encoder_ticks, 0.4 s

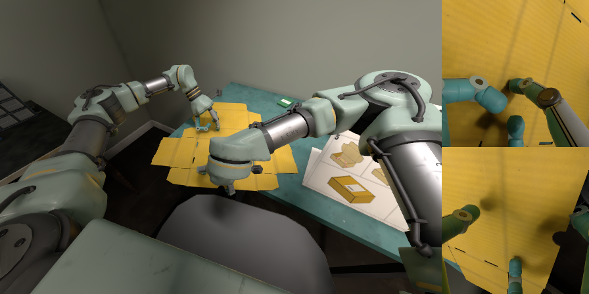R joints 100 -2 -99 128 -141 98 117, 343 102 15, 36 19 -91, -91 29 -29, 92, tips 0 -53 146, 48 30 147, -46 27 147. L joints 83 42 -84 72 -87 96 -114, 552 184 15, -15 -60 -78, -32 -72 62, 9, tips 0 0 146, 16 -9 108, -17 -9 108. Torso joints 250. Base. Head 17 49. Camera 98 25 443, 63 19 -75, 30 -96 0
3187,2030,925,3499,439,3165,3385,92,0,-53,146,48,30,147,-46,27,147,2997,2524,1094,2871,1057,3143,750,9,0,0,146,16,-9,108,-17,-9,108,250,0,0,2048,2243,2603

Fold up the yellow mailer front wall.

3196,2034,936,3495,453,3165,3372,89,0,-53,146,45,24,146,-45,27,147,2990,2521,1090,2871,1052,3134,755,9,0,0,147,16,-9,108,-17,-9,108,249,0,0,2048,2244,2603
